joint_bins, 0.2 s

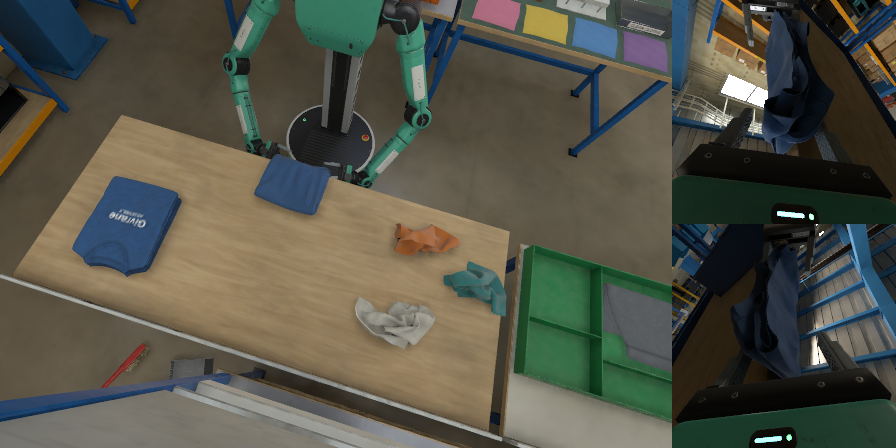R joints 22 29 -64 60 8 68 -120, 528 -97 758, 34 86 38, -87 14 48, 89. L joints 20 29 -60 60 5 67 -119, 535 106 760, 36 -85 37, 87 17 -47, 84. Torso joints 690. Base. Camera 1309 280 2123, -38 -4 -93, -29 96 8

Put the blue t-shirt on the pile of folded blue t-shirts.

127 129 128 130 128 127 128 163 127 129 128 131 128 127 128 162 128 128 128 128
